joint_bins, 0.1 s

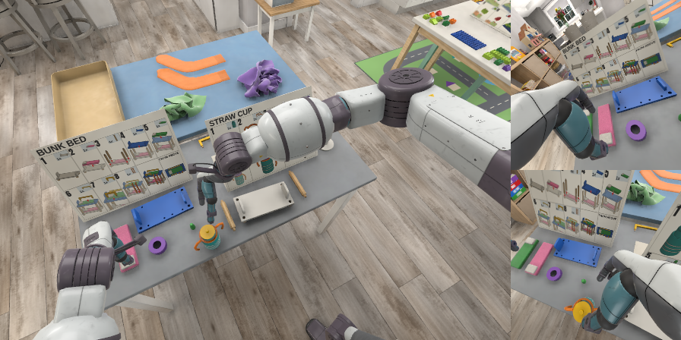R joints 80 34 -91 99 -115 61 -83, 642 37 158, -35 51 -79, 83 -22 -51, 57, tips 22 5 153, 21 110 155, 9 55 92. L joints 45 49 -43 103 34 -67 41, 715 292 157, 0 0 -100, -100 0 0, 47, tips 21 -12 153, 21 -104 155, 8 -55 93. Torso joints 554. Camera 312 146 896, 38 -37 -85, -69 -73 1

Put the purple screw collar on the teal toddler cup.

119 136 129 142 94 121 148 122 128 128 128 128 128 128 128 128 128 128 128 128 128 128 128 128 101 128 128 128 128 128 128 128 128 128 128
